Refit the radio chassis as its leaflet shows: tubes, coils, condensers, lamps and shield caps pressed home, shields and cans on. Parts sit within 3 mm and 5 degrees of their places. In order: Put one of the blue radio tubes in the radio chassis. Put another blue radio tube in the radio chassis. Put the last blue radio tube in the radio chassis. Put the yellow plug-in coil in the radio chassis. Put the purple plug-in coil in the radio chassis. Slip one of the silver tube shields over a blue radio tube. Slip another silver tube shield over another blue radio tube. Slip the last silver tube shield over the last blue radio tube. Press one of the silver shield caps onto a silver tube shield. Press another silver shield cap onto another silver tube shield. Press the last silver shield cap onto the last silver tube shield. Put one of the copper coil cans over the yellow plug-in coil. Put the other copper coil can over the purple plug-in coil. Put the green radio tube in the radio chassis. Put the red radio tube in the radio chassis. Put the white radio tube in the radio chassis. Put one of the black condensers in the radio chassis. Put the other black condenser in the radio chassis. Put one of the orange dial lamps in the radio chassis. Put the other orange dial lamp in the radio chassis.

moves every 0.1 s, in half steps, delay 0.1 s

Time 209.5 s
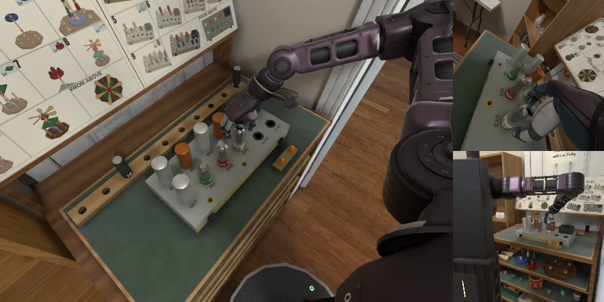C556 R509621348500600499406499466049t513508605i520570605m505570605r492534552l482533547e589553341

R498494492l500500501
R497474494r499500503l500500503
R484456491
R462446486501502498500
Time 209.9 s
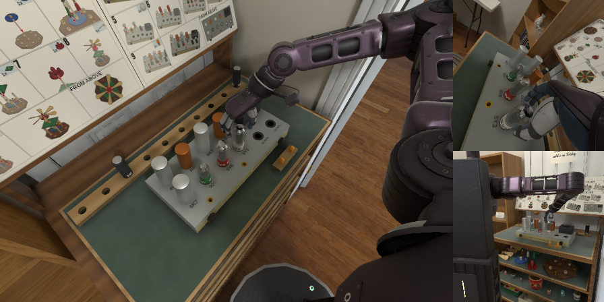C556 R508616348500600500406500466048t512509605i520569606m505570605r491534555l482533549e590552341

R434450480
R409466475501504498500
R396486473500506500500
R393500471500506500500
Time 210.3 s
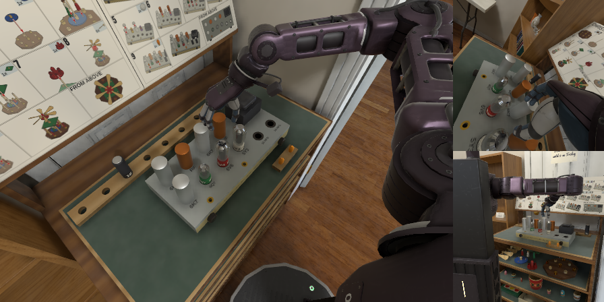C556 R492609345500600500405500469048t512509605i520569606m505570605r491534555l482533550e578556346

R394506469500506500500
R395512467500508500500
R394518469500508500500
R394522469500508500500e411524499
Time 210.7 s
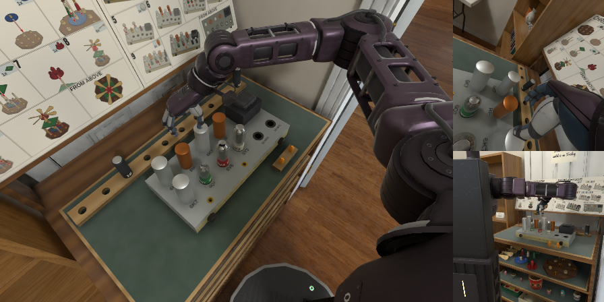C556 R471610340500600500403500474048t512509605i520569606m505570605r491534555l482533550e557563349

R396526470500508500500e413518493
R397528471502506501500
R399532472502506501500
R401534473502506501500
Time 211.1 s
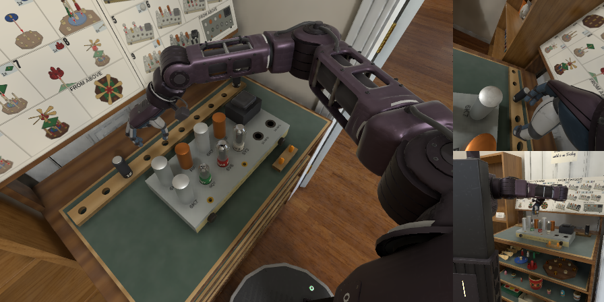C556 R449615335500600499402500479048t512509605i520569606m505570605r491534555l482533550e536566346

R406536476502506501500
R416534479502506501500
R434530482
R454524488
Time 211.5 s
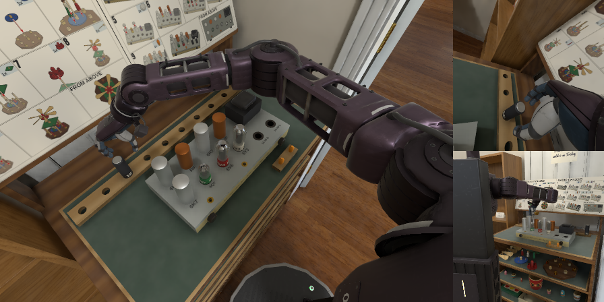C556 R431621331501600500402501483048t512509605i520569606m505570605r491534555l482533550e518571338

R474516493
R491508495
hold
hold
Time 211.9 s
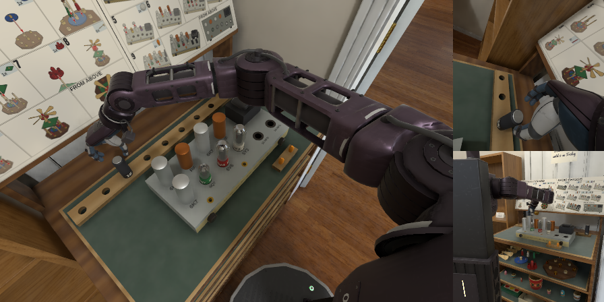C556 R428623331500600500401500483048t512509605i520569606m505570605r491534555l482533550e515572336

hold
R501528494
R501552494
R503558495
R503544495e509518500
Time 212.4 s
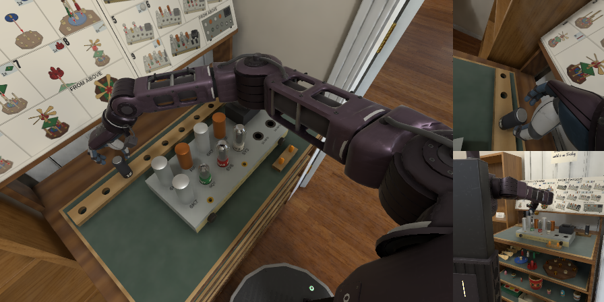C556 R427630331500600500401500483048t512509605i520569606m505570605r491534555l482533550e514576334

R504526493
hold
hold
hold
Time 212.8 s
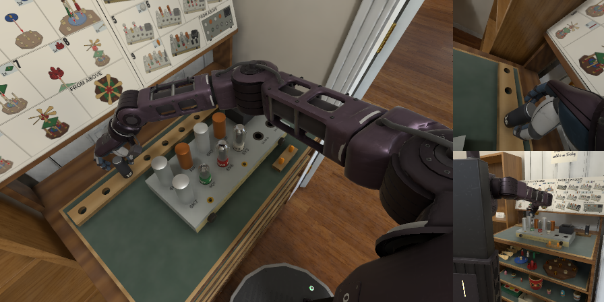C556 R427634331500600500401500483048t512509605i520569606m505570605r491534555l482533550e514576334

hold
hold
R506500494
hold
hold
R504500493
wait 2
Rt500504500i500495500m500495500
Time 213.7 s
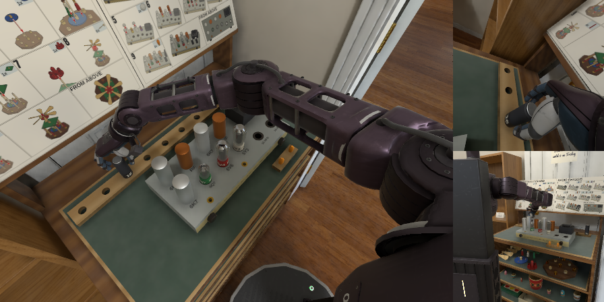C556 R428634331500600500401500483048t512509605i520569606m505570605r491534555l482533550e514576334

hold
Rt500504500i500495500m500495500
Rt500505500i500494500m500495500
Ri500494500m500495500
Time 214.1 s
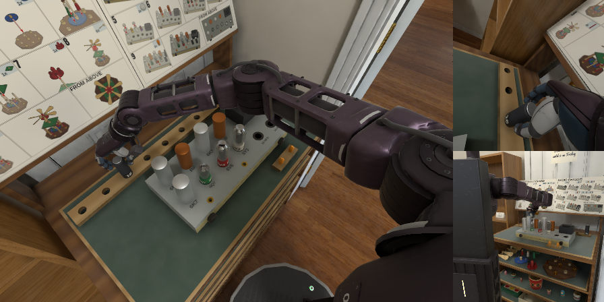C556 R428634331500600500401500483036t513514605i520562606m505563605r491534555l482533550e514576334

Rt500505500i500494500m500495500
Rt500505500i500494500m500495500
Rt500505500i500494500m500495500
Rt500503500i500499500m500495500
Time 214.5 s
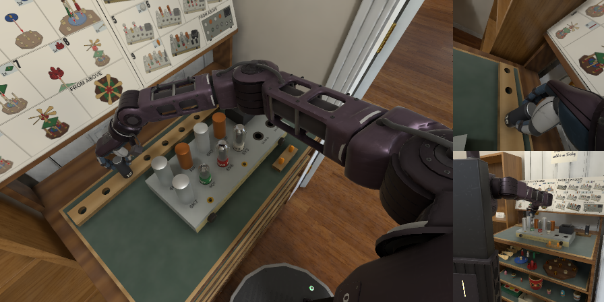C556 R428634331500600500401500483026t513518605i520556606m505557605r491534555l482533550e514576334

Rt500500499m500497500
Rt501515497i498492498m500495498r500500499l501500499
Rt502527491i498485495m499490495r500500497l501500498
Rm499489495
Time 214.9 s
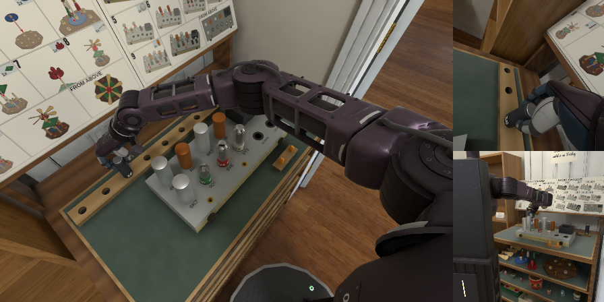C556 R428634331500600500401500483023t512520605i520555606m505555605r491534554l482533549e514576334

Rt503526491i498485495l500500498
Rr500500498l500500498
Rm500489495r500500498
R504502493r500500498l501501498
hold
Rr500500498l500500498
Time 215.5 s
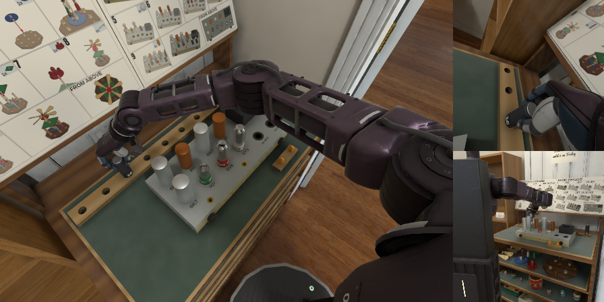C556 R428634331500600500401500483022t512521604i521554606m505555605r492533551l482534545e514576334

R503504495
R503494495
R506478494t504527491i497485495r500501498l500501499
R514456499500498500500t505528490i497484495m500487495
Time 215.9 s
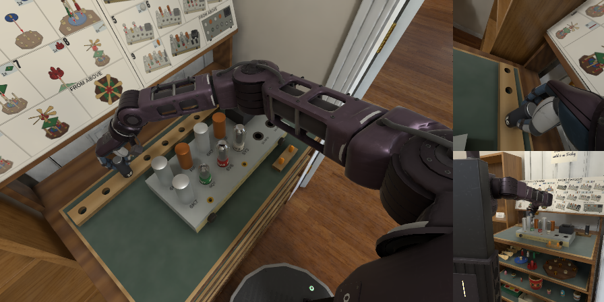C556 R428633331500600500401500483022t512521605i521554606m505555605r492534549l482534544e514576334

R532438504500496500500i497484494l500501499
R553430511500492500500r500501499
R572428514500488500500t504530488i497483493
R584432517499484497500t504533486i496482493m500486493r500501500
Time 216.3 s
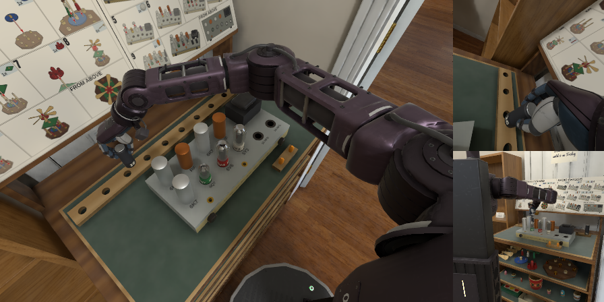C556 R437619334499600500402499478022t512520605i521554606m505555605r492535547l482535543e524570341

R590438520499482497500t505534485i496481493m500485493r500501500
R592444523499480497500
R593448526498480499500
R591448534498480499500
